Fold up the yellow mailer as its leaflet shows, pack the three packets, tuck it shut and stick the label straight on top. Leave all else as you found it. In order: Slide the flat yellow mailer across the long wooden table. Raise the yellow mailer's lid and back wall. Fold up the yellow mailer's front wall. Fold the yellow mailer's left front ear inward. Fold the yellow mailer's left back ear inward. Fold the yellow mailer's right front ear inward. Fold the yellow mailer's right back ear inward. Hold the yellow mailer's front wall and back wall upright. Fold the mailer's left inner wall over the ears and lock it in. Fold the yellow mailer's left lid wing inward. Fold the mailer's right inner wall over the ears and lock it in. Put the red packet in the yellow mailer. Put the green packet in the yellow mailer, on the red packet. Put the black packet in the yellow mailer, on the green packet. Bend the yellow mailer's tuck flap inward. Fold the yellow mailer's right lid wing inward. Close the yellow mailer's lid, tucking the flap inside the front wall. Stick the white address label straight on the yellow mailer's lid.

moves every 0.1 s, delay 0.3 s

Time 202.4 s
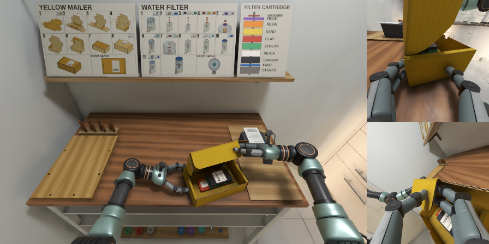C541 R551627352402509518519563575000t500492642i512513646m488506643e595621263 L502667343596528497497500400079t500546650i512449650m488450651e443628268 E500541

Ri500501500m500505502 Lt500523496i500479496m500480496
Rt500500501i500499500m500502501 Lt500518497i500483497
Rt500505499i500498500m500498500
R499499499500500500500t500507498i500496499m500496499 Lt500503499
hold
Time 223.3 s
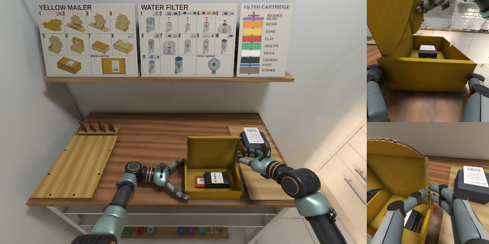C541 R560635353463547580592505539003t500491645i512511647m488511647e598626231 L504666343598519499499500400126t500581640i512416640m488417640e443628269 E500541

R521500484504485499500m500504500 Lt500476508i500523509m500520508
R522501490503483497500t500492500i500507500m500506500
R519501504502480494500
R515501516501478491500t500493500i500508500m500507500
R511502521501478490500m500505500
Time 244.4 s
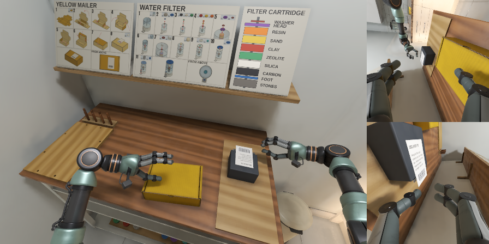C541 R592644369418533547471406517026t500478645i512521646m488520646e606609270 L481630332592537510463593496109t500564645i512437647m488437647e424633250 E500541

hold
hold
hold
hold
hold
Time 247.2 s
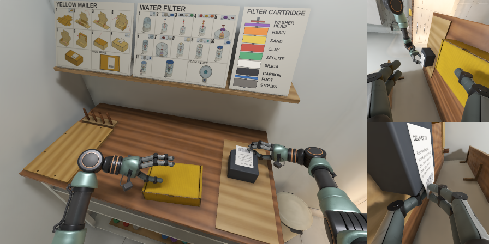C541 R581654374419534547471406518000t500491646i512509647m488508647e598611276 L482630330592537509463593496109t500564645i512437647m488437647e425633249 E500541

hold
Ri500495498m500493497
hold
hold
R500492497508501498500
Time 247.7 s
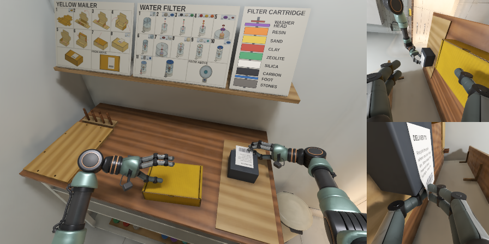C541 R581654374419534547471406517000t500492645i512507646m488507647e598611276 L482630330592537509463593496109t500564645i512437647m488437647e425633249 E500541

R499486495515501496500
R499481493519500494500m500493497
R498478492519500495500t500510496i500494498m500492497
R497477490517500495500t500511495i500493497m500491496
R497476490513500496500t500507497i500495498m500494497 L499500499500500501500
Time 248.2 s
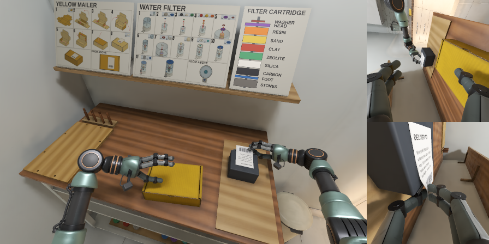C541 R581652374420531551468406508000t500493645i512506646m488507646e599614272 L482630330592537508463593496109t500564645i512437647m488437647e425633249 E500541

R497473490508500498500
R495471489
R485472485501499502500
R473475481500498503500
R459483479501497504500
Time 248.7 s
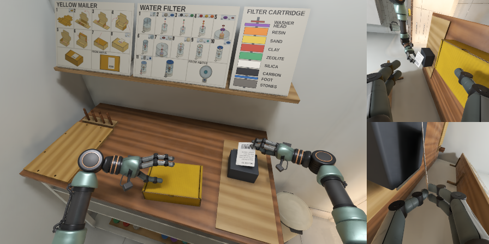C541 R580640370422524558461409485000t500494645i512507646m488507646e604617260 L482630330592538508462593496109t500564645i512437647m488437647e425633250 E500541

R450489478503496504500
R445493477504495504500
R445494477504496504500
R444496478504496505500
R444499479504495505500
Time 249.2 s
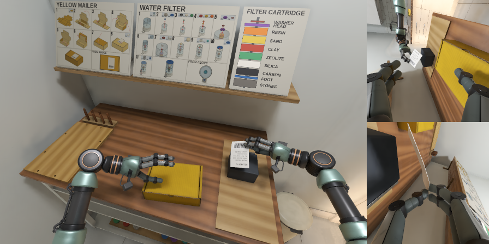C541 R565630362419519556466408482000t500494645i512507646m488507646e605620250 L482630330592538508462593496109t500564645i512437647m488437647e425633250 E500541

R443502482504495505500
R443505484504495505500t500508497m500493497
R443508486504495504500t500507497
R442510486504495504500
R444510487504495504500
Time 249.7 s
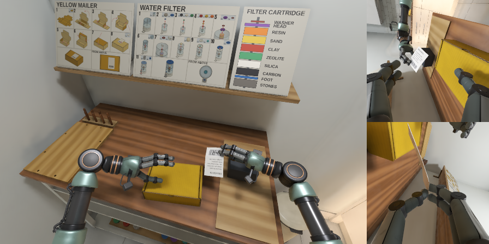C541 R536629351414509550475407473000t500494645i512507646m488507646e588630243 L482630330592538508462593496109t500564645i512437647m488437647e425633250 E500541

R447509487504496504500
R466505491503497503500t500508496i500494497
R487502496t500509495i500493497m500492496
Rt500511495i500492497m500491496
Rt500507497i500495498m500493497
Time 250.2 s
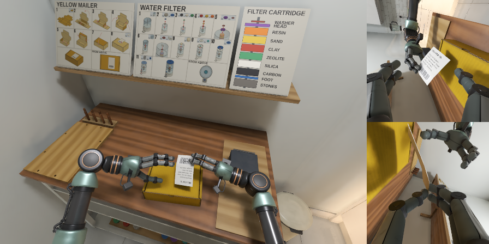C541 R508634345410498544484408465000t500494645i512507646m488507646e560636239 L482630330592538508462593496109t500564645i512437647m488437647e425633250 E500541

hold
hold
hold
R501500499
L501499499
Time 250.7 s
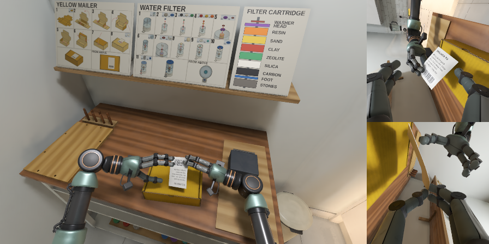C541 R504634344410497543486408464000t500494645i512507646m488506646e557636239 L482630330592538508462593496109t500564645i512437647m488437647e425633250 E500541

hold
hold
hold
R499506499501498501500 L511500498
R498514499501496501500 L523502498
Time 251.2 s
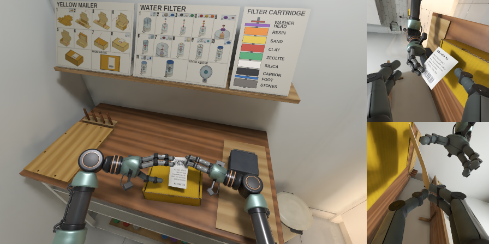C541 R505635344410497543486408464000t500494645i512507646m488506646e557636239 L482630330592538508462593496109t500564645i512437647m488437647e425633250 E500541

R498518498501499497500 L530504498
R500517497500502494500 L529505498
R500510496500503495500 L525510499
R499503498501502497500 L520514502
R499502500504501497500 L512515503
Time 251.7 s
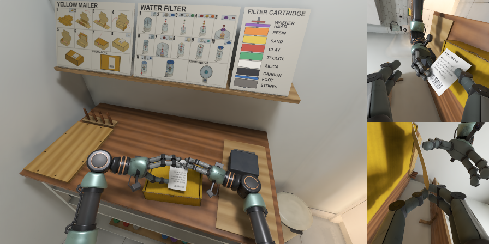C541 R504639344409497540486408462000t500494645i512507646m488506646e557636241 L490631330592538508463593496109t500564645i512437647m488437647e435634250 E500541

R500505501508502496500 L504512502
R500507501510502496500 L500510501501499500500
R499507500511502495500 L500510500
R500506500511502495500 L500509500
R500506500510502496500 L500509500500500500500
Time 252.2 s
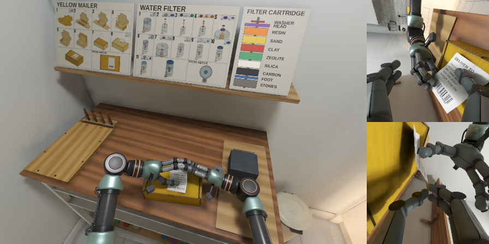C541 R504643344410502544478412458000t500494645i512507646m488506646e556636239 L498638331592538508462593496109t500564645i512437647m488437647e445635249 E500541

R500504500507502497500 Lt500501500
Ri500493497 L500503500
Rt500509496i500492496m500493497 Lt500505500
Rt500510495i500491496m500492496 Lt500506500
R500500499499499500500i500490496 Lt500508499
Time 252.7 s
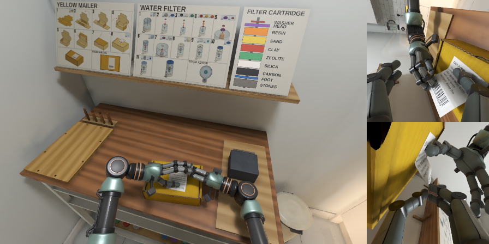C541 R504647345412500547471422445000t500494645i512508646m488506646e556636239 L498642332592538509463593497106t500560646i512437647m488437647e445635248 E500541

R499500500499498500500 Lt500509498
R499500501500496500500 Lt500510498
R498500501500496500500
R498500502500496500500 Lt500511497
R498500501500497500500 Lt500511497
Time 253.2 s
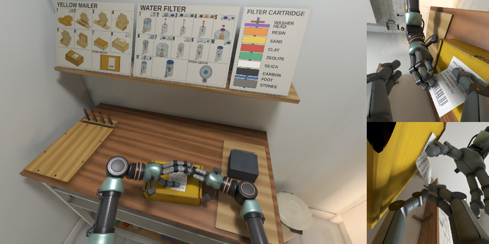C541 R504647345411500546471422444000t500494645i512507646m488506646e556636239 L498642332592538509462593497105t500559647i512437647m488437647e445635249 E500541

Lt500512497
Lt500513497
hold
L499502500t500513496
R498500499 L500502504t500514496
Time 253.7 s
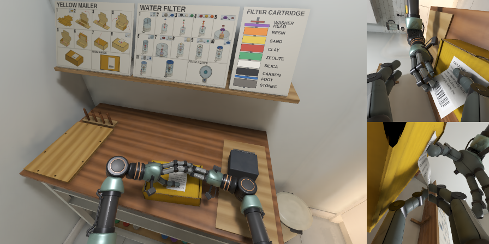C541 R503647346409500542474422443000t500494644i512507646m488506646e557636243 L498642332592538509462593497106t500561646i512437647m488437647e445635249 E500541

R498501498 L500502509
R498502498 L500502512t500514496
R498503498 L500503513
R498504498 L501503513t500514496
R498505497 L501503513
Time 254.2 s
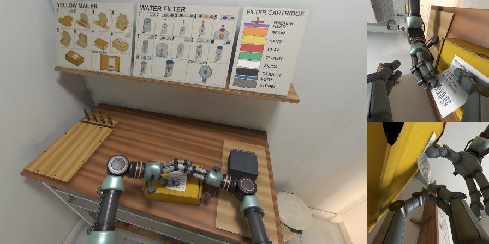C541 R503647346409500542474423442000t500494644i512507646m488506646e556636243 L498641334592537509463593497108t500563646i512437647m488437647e445635251 E500541

Ri500487494m500494498 L501503510
Ri500487494m500495498
hold
hold
R500502503i500485494m500496499 L501504501
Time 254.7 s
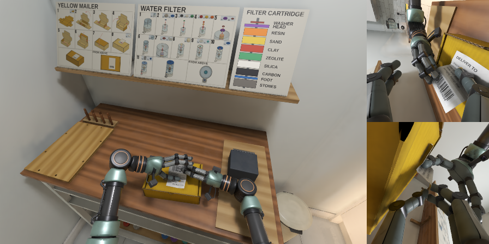C541 R503647346409500541474422442000t500494645i512511647m488504645e557636243 L499641339592538509462592496110t500564645i512437647m488437647e445633257 E500541

R500502506
R500502509i500483493 L501504500
R500501509
L501504499
Lt500513498
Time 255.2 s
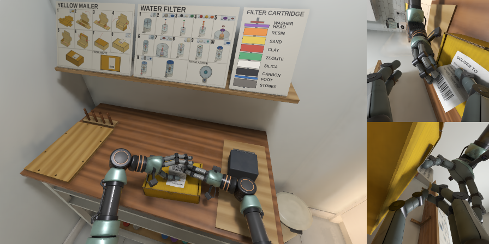C541 R503647346409500541474422443000t500494644i512511647m488504645e557636244 L499641339592538509462592496110t500564645i512437647m488437647e445633256 E500541

hold
hold
R500501502t500513494i500484492m500493497
R501501504i500485493m500492496 Lt500513496
R502500503t500504498i500495498m500497499
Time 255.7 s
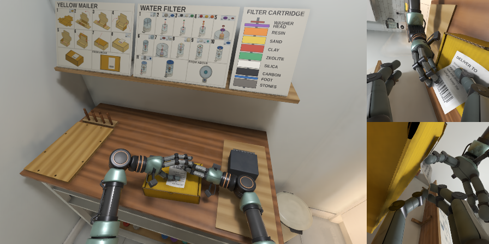C541 R503647349409500542474422443000t500494645i512509647m488505646e557635246 L499641339592538509462592496110t500564646i512437647m488437647e445633256 E500541

Rt500499500i500501500m500501500
R501498499t500497500i500503500m500502500 Lt500513495
R501497499t500497500i500504500m500503500
Rt500496500i500505500m500504500
Rt500493500i500505500m500507500
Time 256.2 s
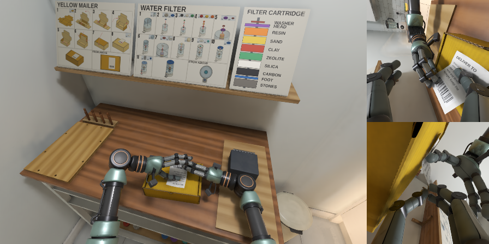C541 R504648350409500541474422443000t500493645i512509647m488505646e558635247 L499641339592538509462592496109t500564647i512437647m488437647e445633256 E500541

Rt500492500m500507500 Lt500514496
Rt500493500
Rt500494501m500503501
hold
hold
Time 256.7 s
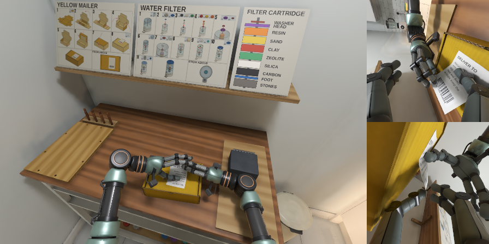C541 R504647349409500541474423442010t500486645i512515647m488512646e557635247 L499641339592538509462592497109t500564645i512437647m488437647e445633256 E500541

hold
R502501501
hold
Rt500498500
hold
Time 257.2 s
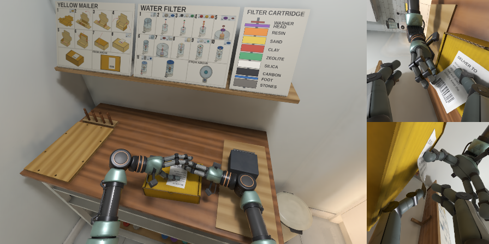C541 R504647349409500541474423442016t500483645i512515647m488515647e557635247 L499641339592538509462593497109t500564645i512437647m488437647e445633256 E500541

Rt500499500
hold
hold
Rt500499501
R502501501
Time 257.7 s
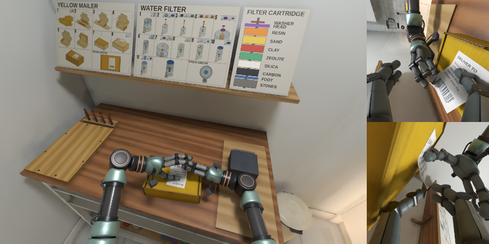C541 R504647350409500541473423442016t500483645i512515647m488515647e558635247 L499641339592538509462593497109t500564645i512437647m488437647e445633256 E500541

Rt500500501
R501501501
Rt500499500
Lt500514496
hold
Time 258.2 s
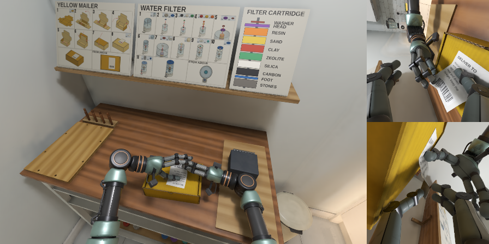C541 R504647350409500541473423443015t500483646i512515647m488515647e558635247 L499641339592538509462593497109t500564645i512437647m488437647e445633256 E500541

R501500501
Rt500498500
hold
hold
Rt500498500
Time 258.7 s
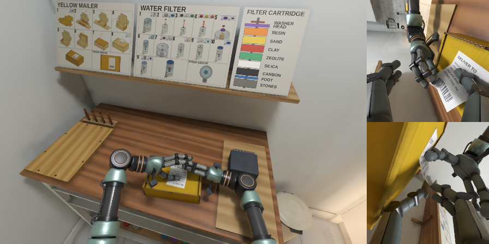C541 R504647350409501542473423443014t500484646i512515647m488515647e558635247 L499641339592538509462593497109t500564645i512437647m488437647e445633256 E500541

hold
hold
hold
R499499501500500498500
R497498502499500496500t500497500 Lt500515496
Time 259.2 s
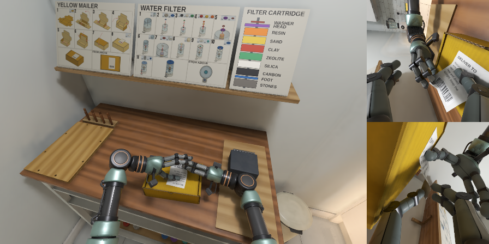C541 R504647350409500542473423443014t500484645i512515647m488515647e558635247 L499641339592538509462593497109t500564645i512437647m488437647e445633256 E500541

hold
R498498501500500499500 L500504499
hold
Rt500502499i500498499m500497499
R500499500t500506498i500494498m500494498 Lt500514496
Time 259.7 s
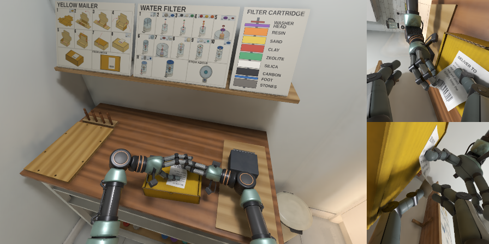C541 R503647350409504542470423443015t500483645i512515647m488515647e557635247 L499641339592538509462593497109t500564646i512437647m488437647e445633256 E500541

Rt500510497i500491497m500491497
Rt500509497m500492497
R500499501
Rt500500501i500498500m500499500
Rt500497502i500500501m500501501
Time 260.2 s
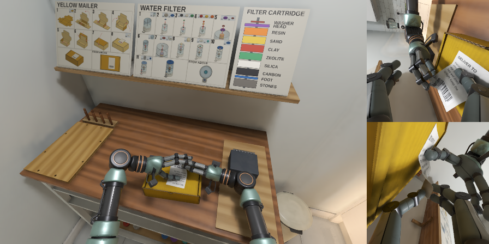C541 R503646350409504542470423443006t500488643i512512645m488510645e557635247 L499641339592538509462593497110t500564646i512437647m488437647e445633255 E500541

Rt500496503m500502502
Rm500501501 Lt500513496
Rm500501501
R500499501t500498501i500499500
Rt500498501
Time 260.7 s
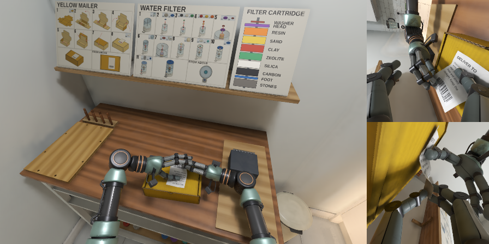C541 R503646351409504542470423443002t500491643i512510646m488508645e557635247 L499641339592538509462593497110t500564646i512437647m488437647e445633255 E500541

Rt500497501i500499500m500501500
Ri500500499
Lt500513496
R500499501
hold
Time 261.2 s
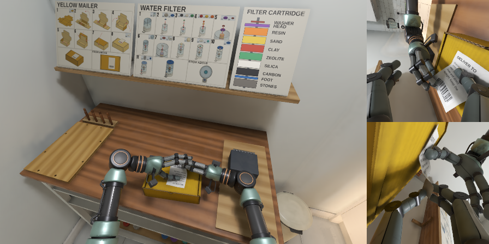C541 R503646351409504542470423443005t500488644i512511647m488509646e557635247 L499641339592538509462593497109t500564646i512437647m488437647e445633255 E500541

Ri500500501
hold
hold
hold
R500500501
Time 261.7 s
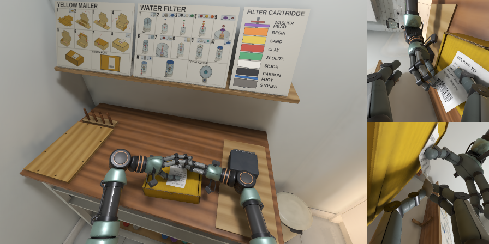C541 R503646351409504542470423443007t500487645i512512646m488510646e557635248 L499641339592538509462593497109t500564645i512437647m488437647e445633255 E500541

hold
hold
hold
R499498499 Lt500512497
R499496499t500501500i500501500
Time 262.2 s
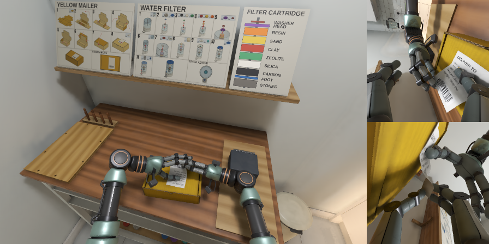C541 R503646351409504542470423443007t500487645i512512647m488510646e557635248 L499641339592538509462593497109t500564645i512437647m488437647e445633255 E500541

R499496498t500498500i500502500m500502500
R499496498t500497500i500503500m500503500
Rt500495500i500504500m500505500
Rt500492500i500507499m500508500
Rt500491501i500506500
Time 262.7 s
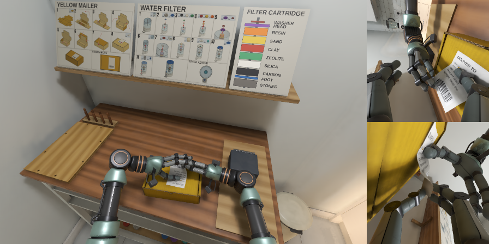C541 R503645351409504542470423443008t500487645i512513647m488511646e557635247 L499641339592538509462593497109t500564645i512437647m488437647e445633255 E500541

Rt500492501i500504500m500505501
Rt500493501
hold
Rm500501500
hold
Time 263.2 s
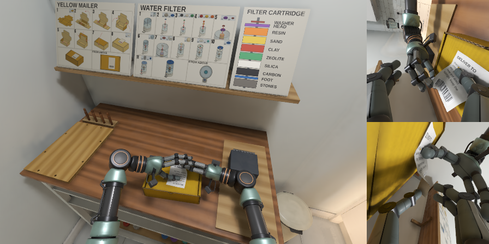C541 R503645350409504542470423443023t500479645i512520647m488518646e556635247 L499641339592538509462593497109t500564646i512437647m488437647e445633255 E500541

R500499501t500499501
Rt500500501
hold
Rt500501500 Lt500513496
hold
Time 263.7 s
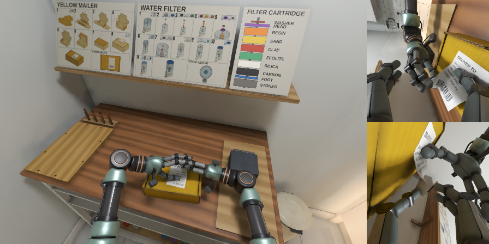C541 R503645350409504542470423443029t500474645i512520647m488520647e556635247 L499641339592538509462593497109t500564646i512437647m488437647e445633255 E500541

hold
R501500501t500501500
hold
R500499500
R500499500
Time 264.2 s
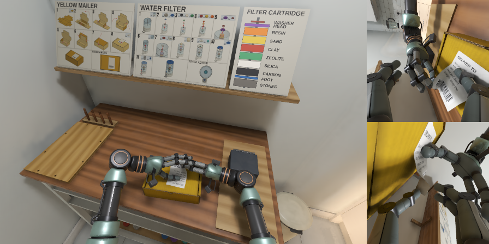C541 R503645351409504542470423443027t500476646i512520647m488520647e556635247 L499641339592538509462593497109t500564645i512437647m488437647e445633255 E500541

hold
hold
Rt500501500
R500499500
R500499501
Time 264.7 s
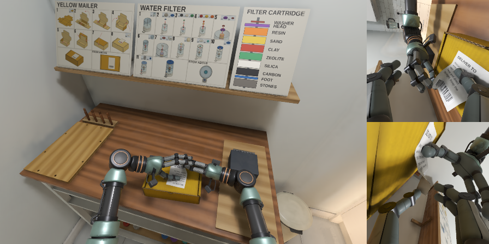C541 R503645351409504542470423443026t500477646i512520647m488520647e556635248 L499641339592538509462593497109t500564645i512437647m488437647e445633255 E500541

hold
R501500501
hold
Lt500512497
hold
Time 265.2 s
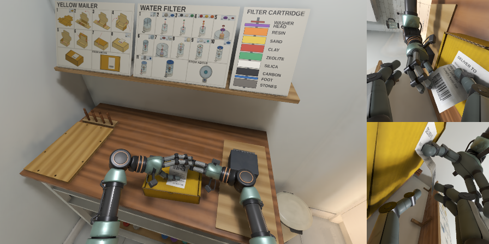C541 R503645351409504542470423443025t500478646i512520647m488520647e556635248 L499641339592538509462593497109t500564645i512437647m488437647e445633255 E500541

hold
R516496495496500500500t500496500i500504500m500504500
R531493492490501500500
R531492492481502501500t500493500i500507500m500507500
R520492495473502503500t500497500i500503500m500503500
R510493498469503503500t500493500i500507500m500507500
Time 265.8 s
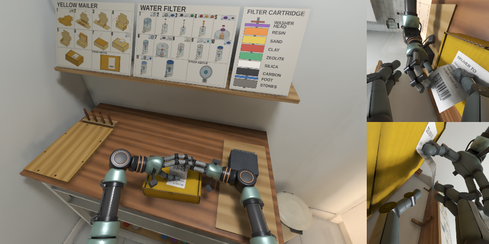C541 R505644351409505542470422445027t500477646i512521647m488521647e558635247 L499641339592538509463593497109t500563646i512437647m488437647e445633255 E500541

R506493500467503502500t500497500i500503500m500504500
R503494500467503502500t500492500i500508500m500508500
R502495500467503503500t500497500i500503500m500503500 Lt500513496
R501496501467503503500t500492500i500508500m500508500
R499497501468503502500t500497500i500504500m500504500
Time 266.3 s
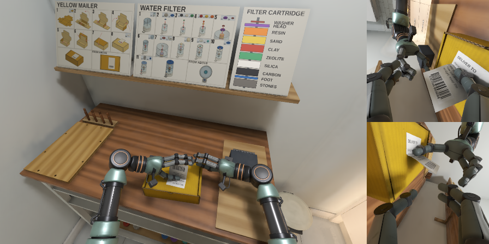C541 R515641349411521540472405486043t500469646i512529647m488529647e567635247 L499641339592538509462593497109t500563646i512437647m488437647e445633255 E500541

R496498501468503502500t500492500i500509500m500509500
R494499502467503502500t500497500i500504500m500503500
R492499503467503503500t500491500i500509500m500509500
R490500503467503502500t500496500i500504500m500504500
R489501502467503502500t500491500i500509500m500509500
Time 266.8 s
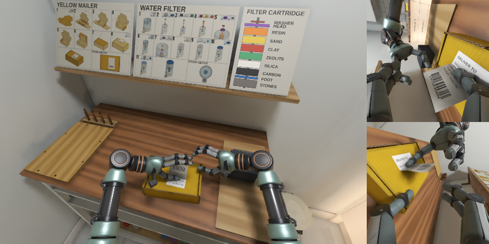C541 R515640349411537528476412541059t500462646i512537647m488537647e567633255 L499641339592538509462593497109t500564645i512437647m488437647e445633255 E500541

R488502502468503502500t500496500i500504500m500504500
R488502503468503502500t500492500i500508500m500509500
R488502503469503502500
R493501502480502501500
R497500500
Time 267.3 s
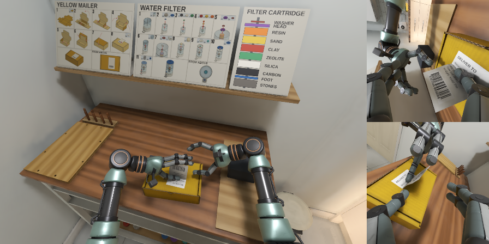C541 R510641350410543508483449584078t500452646i512547647m488547647e562629267 L499641339592538509462593497109t500564645i512437647m488437647e445633255 E500541

hold
hold
R488501497
R477503497
R473505502
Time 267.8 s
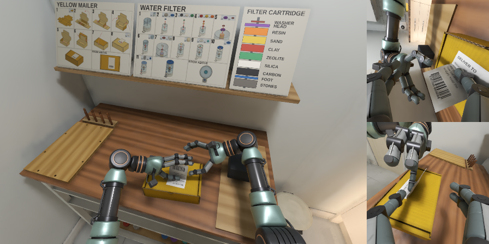C541 R507641351410543498486475596089t500446646i512552647m488553647e559626273 L499641339592538509462593497109t500564645i512437647m488437647e445633255 E500541

R477507510 Lt500512497
R485511515
R492514516
R497515513
R497514510
